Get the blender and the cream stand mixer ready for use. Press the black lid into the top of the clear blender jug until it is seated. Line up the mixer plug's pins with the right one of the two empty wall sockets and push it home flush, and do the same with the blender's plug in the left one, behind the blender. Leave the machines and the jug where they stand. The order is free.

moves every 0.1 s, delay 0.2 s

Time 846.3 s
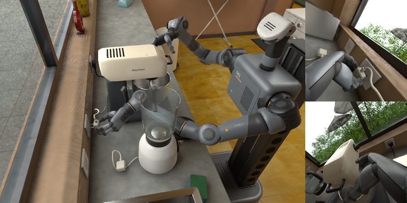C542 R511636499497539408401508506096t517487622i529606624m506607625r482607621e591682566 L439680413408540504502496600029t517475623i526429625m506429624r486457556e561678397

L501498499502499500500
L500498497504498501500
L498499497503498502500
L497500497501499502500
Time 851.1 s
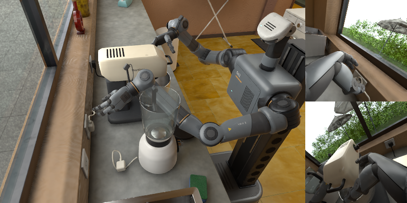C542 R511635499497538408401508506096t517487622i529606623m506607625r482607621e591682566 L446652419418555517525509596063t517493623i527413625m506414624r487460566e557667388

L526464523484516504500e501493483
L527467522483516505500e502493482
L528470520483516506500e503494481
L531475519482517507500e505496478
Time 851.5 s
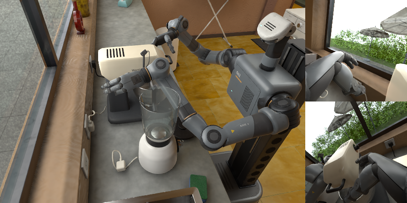C542 R511636499497538408401508506096t517487622i529606623m506607625r482607621e591682566 L458635430419555522545533583066t516495623i527412625m506412624r487460566e557665381

L533480517481517508500e508498474
L533486514481517509500e510498472
L533494512481517510500
L533501509481517511500
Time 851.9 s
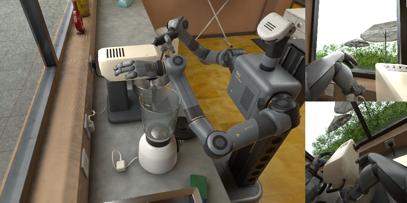C542 R511635499497538408401508506096t517487622i529606623m506607625r482607621e591682566 L472624438419553527557560556066t516495623i527412625m506412624r487460567e559662372

L532508507481516512500
L531514504480516512500e525504464
L530519501480517512500e530501461
L529523498480518511500
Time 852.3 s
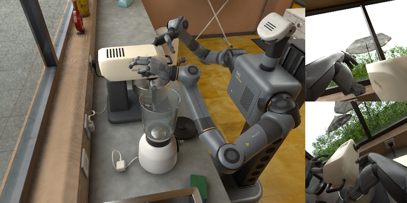C542 R511635499497539408401508506096t517487622i529606623m506607625r482607621e591682566 L486626442417547531554582520066t516495623i527412625m506412624r487460567e566664358

L527527496480519509500
L525529494480520508500
L524531492480520507500
L524533490480520505500
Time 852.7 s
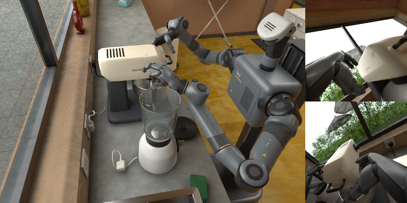C542 R511635498497539408401508506096t517487622i529606623m506607625r482607621e591682566 L499636442419545539540589480066t516495623i527412625m506412624r487460567e580664342

L524534488479521504500
L524535488478521503500
L523536487477520502500
L524537486477520502500
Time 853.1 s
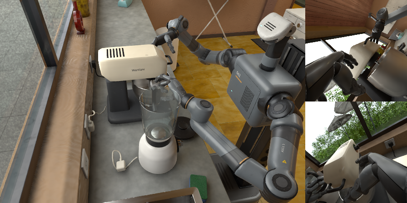C542 R511635498497539408401508506096t517487622i529606623m506607625r482607621e591682566 L511651438428552546520579442066t516495623i527412625m506412624r487460567e597662331

L526539486476520502500
L527540486476518502500e511477495
L526538486477515502500
L525536486478513502500
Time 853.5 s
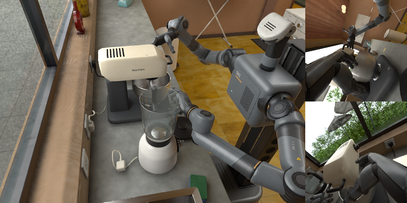C542 R511635499497539408401508506096t517487622i529606623m506607625r482607621e591682566 L523668433439566544495553415066t516495623i527412625m506412624r487460567e606652326

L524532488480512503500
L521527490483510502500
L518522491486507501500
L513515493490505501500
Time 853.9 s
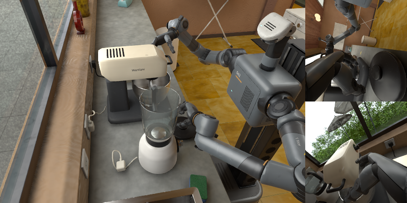C542 R511635499497539408401508506096t517487622i529606623m506607625r482607621e591682566 L534684427443575533476524406066t516495623i527412625m506412624r487460567e610644324

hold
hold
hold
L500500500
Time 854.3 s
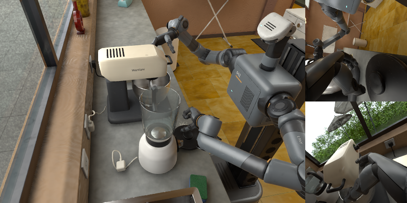C542 R511635499497539408401508506096t517487622i529606623m506607625r482607621e591682566 L538689425444578528470512405066t516495623i527412625m506412624r487460567e612641324

L501500499
L504498493499501500500
L507497487498501500500
L509497483498501500500
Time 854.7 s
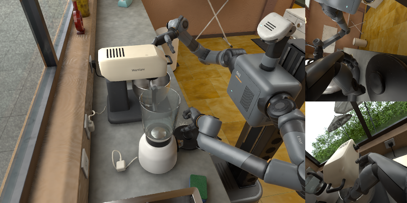C542 R511636499497539408401508506096t517487622i529606623m506607625r482607621e591682566 L539689424444578528470512405066t516495623i527412625m506412624r487460567e612641324

L510497481499502500500
L509498482
L507499484500501500500
L504499487501501500500
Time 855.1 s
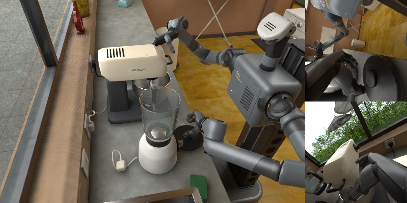C542 R511635498497539408401508506096t517487622i529606623m506607625r482607621e591682566 L543688417444579527468510406066t516495623i527412625m506412624r487460567e620636324

L503500491501501500500
L501500495501501500500
hold
L500500500
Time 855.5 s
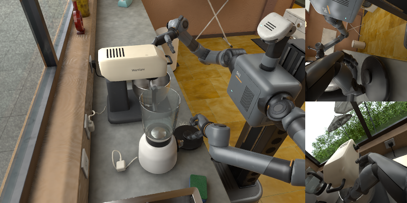C542 R511635499497539408401508506096t517487622i529606623m506607625r482607621e591682566 L545687412445578529466511406066t516495623i527412625m506412624r487460567e627633324

hold
L500501500t500496500i500502500m500503500
L498507500499499500500i500504500m500504500
L496513501
L496514502500499500500t501494500i500501500
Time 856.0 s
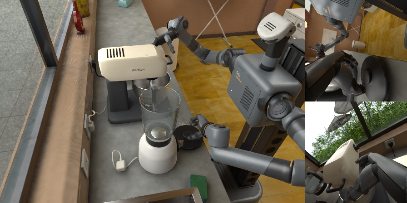C542 R511635499497539408401508506096t517487622i529606623m506607625r482607621e591682566 L544688412445578529466511406064t516493623i527413625m506413624r487460567e627633324

L497514502500498500500t501485499i500505500m500506499r500499498
L498511502t500500501i500501500m500500501r500500501
L498509501t500505500m500499500r500500501
L499506501
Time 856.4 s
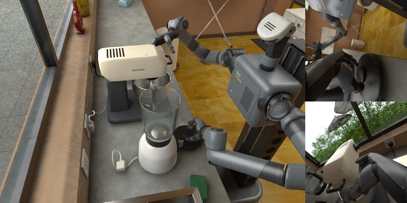C542 R511636498497539408401508506096t517487622i529606623m506607625r482607621e591682566 L543694413444578527469511406049t517483623i527417625m506418624r487459566e624636323

hold
hold
Lt501497500i500502499m500503500
Lt501491500i499508499m500508500
Lt501488500i499512500m500512500
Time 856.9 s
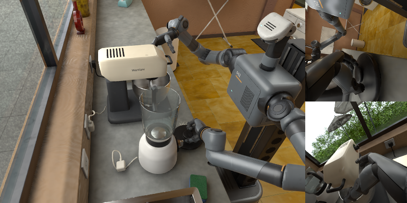C542 R511635499497539408401508506096t517487622i529606623m506607625r482607621e591682566 L542696413444578527468510406057t516489623i527416625m506416624r487460567e623638323

Lt501493500i500505500m500508500
Lt502482497i499509499m500506498r500500498
Lt504461488i499519496m500513495r500500497
Lt507447475i498528492m500522490
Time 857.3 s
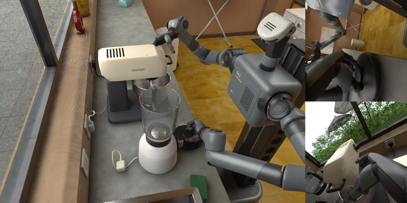C542 R511635499497539408401508506096t517487622i529606623m506607625r482607621e591682566 L542696413444578527469511406044t516484624i526421625m506426625r487460567e623638323

Lt507449476r500500497
Lt509447474i497533490m500528488r500500497
Lr500500497
Lm500529487r500500497
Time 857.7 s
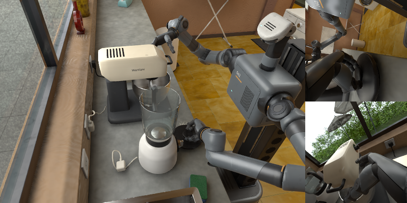C542 R511635498497539408401508506096t517487622i529606623m506607625r482607621e591682566 L542696413444578528469511406041t514480623i526421625m506424624r487460563e623638323

L500498500t509450476i497532491m500528488r500500497
L500490500t509453479i498530492m500526490
L500479501t509456482i498528493m500525491r500499497
L501469504t509462487i498524495m500521493
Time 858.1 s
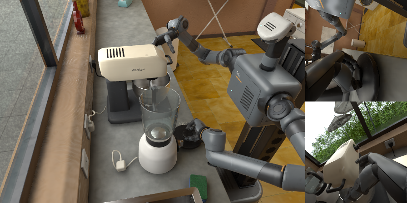C542 R511636498497539408401508506096t517487622i529606623m506607625r482607621e591682566 L542695413444578528469511406040t513480623i526422625m506424625r487460559e623638323

L500461507t508467490i498521496m500518494
L499454509500502500500t507465488i498523495m500519493r500499499
L498448510t506462486i498524494m500520492
L496442508500502500500t506460485i498526494m500521492r500498499
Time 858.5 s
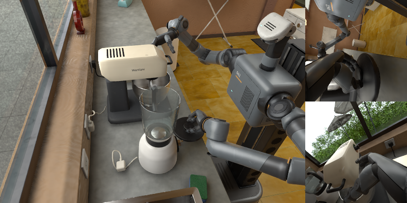C542 R511635498497539408401508506096t517487622i529606623m506607625r482607621e591682566 L542683414444578527469510406041t516481623i526421625m506425625r487459557e624633324

L496439505t508452479i497530492m500525489r500499500
L496438502t508448475i497533490m500528487
L496438500
L497438499t509449476i497532491m500527488
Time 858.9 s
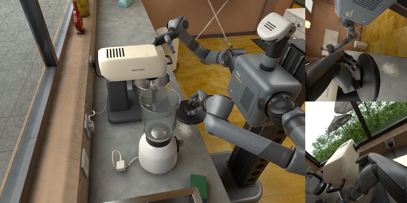C542 R511636499497539408401508506096t517487622i529606623m506607625r482607621e591682566 L541655418445579529466510407041t516480623i526421625m506425625r486457556e621629325

L497438497t509452479i497530492m500526489e484488505
L495439495t509455482i498528493m500524490
L494439493500499501500t508458484i498525494m500522491
L489442488500498501500t508461486i498524494m500520492
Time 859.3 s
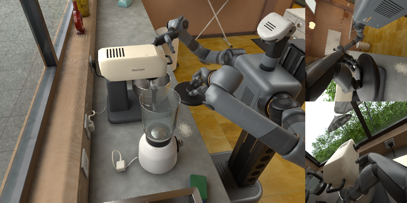C542 R511635498497539408401508506096t517487622i529606623m506607625r482607621e591682566 L540627417445579529466510407041t515481623i526422625m506425625r486457556e614625327

L482447482500497500500t507463487i498523494
L471461474500497500500t507464488i498523495m500519493
L462476467500496500500t506463488
L459490465500496500500t506460486i498525494m500520492
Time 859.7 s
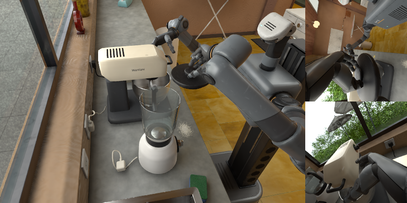C542 R511635499497539408401508506096t517487622i529606623m506607625r482607621e591682566 L534603410444578527468510406041t516481623i526422625m506425625r486457556e603619331

L461500467500497501500t506459485m500521492
L466507471500497501500
L471509475500497501500t506457483i498526493m500522491
L476510479
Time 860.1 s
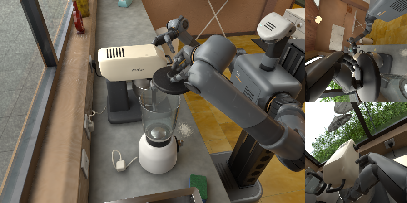C542 R511636498497539408401508506096t517487622i529606623m506607625r482607621e591682566 L516599396443578525473511404041t517481623i526422625m506425625r486457556e594618335

L481510484499498500500
L489506491t507456483
hold
R501500500
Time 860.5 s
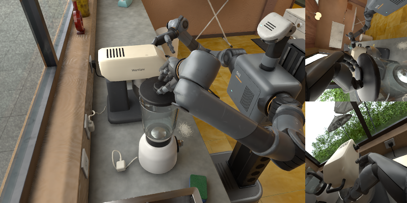C542 R511636498497539408401508506096t517487622i529606623m506607625r482607621e591682566 L506603387442578523476511404041t516481623i526422625m506425625r486457556e590620337

L501499500
hold
L500501498
L501503498
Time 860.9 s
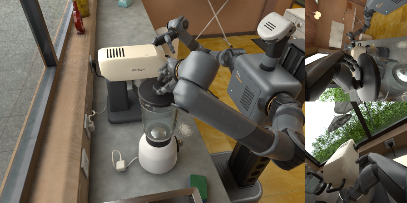C542 R511636498497539408401508506096t517487622i529606623m506607625r482607621e591682566 L506603387442578523476510403041t516481623i526422625m506425625r486457556e590620337

L501503498
L501503498
L501504499
L501505500t507457484
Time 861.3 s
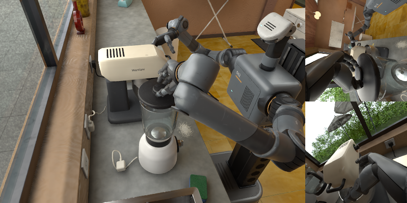C542 R511636498497539408401508506096t517487622i529606623m506607625r482607621e591682566 L506604386442578523476510403041t516481623i526422625m506425625r486457556e590620336

L500506500
L500506500
L501505500
L501505500
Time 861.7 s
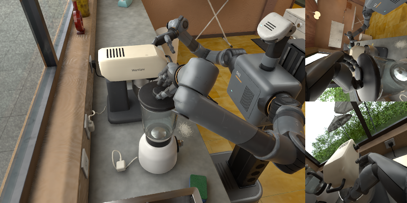C542 R511636498497539408401508506096t517487622i529606623m506607625r482607621e591682566 L506607386442578523476510403041t516481623i526422625m506425625r486457556e591621336

L500505500
L499506499
L499507498
L499508497
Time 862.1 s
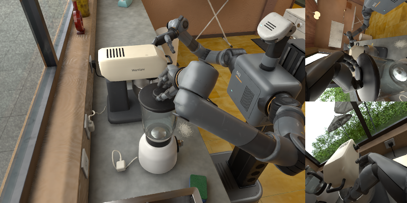C542 R511636499497539408401508506096t517487622i529606623m506607625r482607621e591682566 L506609386442578523476510403041t516481623i526422625m506425625r486457556e592622335

L498510497
L498512497
R499500499 L497513496
L496514495
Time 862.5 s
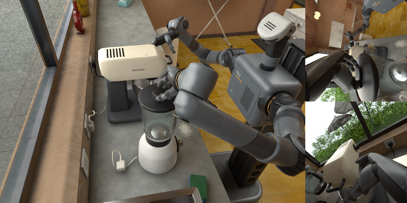C542 R511636499497538408401508506096t517487622i529606623m506607625r482607621e591682566 L506610386441578523476511404041t514481623i526422625m506425625r486457556e593623334

L496516494t507457483i498526494m500522492
L496517494
L495519494t507456482m500522491
L494521494
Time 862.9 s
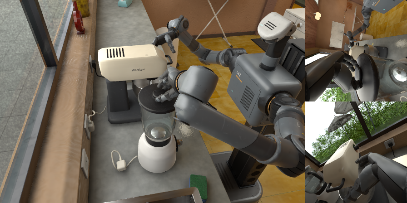C542 R511636499497538408400508506096t517487622i529606623m506607625r482607621e591682566 L506610386441577524476512404041t514480623i526422625m506424625r486457556e593624334

L494523494
L497502497500500500500t509455481i498528493m500524490
hold
hold
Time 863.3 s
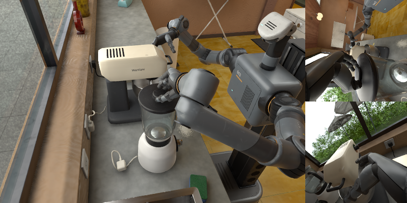C542 R512636499497538408400508506096t517487622i529606623m506607625r482607621e591682566 L507611386441576526476514404040t512479623i526421625m506424625r486457556e594625333

hold
R501500501 L500502500
L499502500
Lt508458484i498525494m500522492
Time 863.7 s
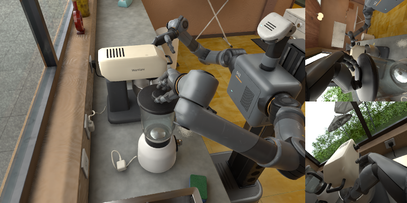C542 R511636499497539408401508506096t517487622i529606623m506607625r482607621e591682566 L506610385440576526476514404040t513480623i526422625m506424625r486457556e594625333

L500500501t503480495i499512498m500510497
L502498502t500501500i500500501m500499500
L502496502t500501500i500499500
L502495501t500501500i500499500m500498500
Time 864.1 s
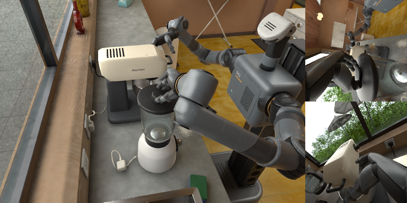C542 R511636498497539408401508506096t517487622i529606623m506607625r482607621e591682566 L506610385441576526476514404041t513480623i526421625m506424625r486457556e594624333

L501495501500500500500t500501500i500498500m500497500
L500495500t500503500i500496500m500495500
Lt502509500i501493500m500494500r500502504
Lt503507500i500496500m500497500r500501505
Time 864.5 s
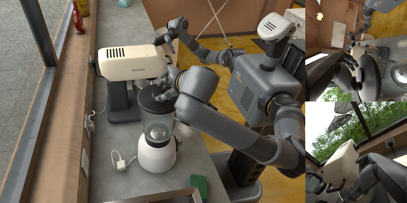C542 R511636498497539408401508506096t517487622i529606623m506607625r482607621e591682566 L506608386441576526476514404047t512484623i527419625m506421625r486457556e593624334

R500500500 Lt503503500i500500499m500500499r500501505
L501500500t502499500i500503499r500501506
Lt502500501i500502500m500499500
L500498500t501501500m500498500r500501504
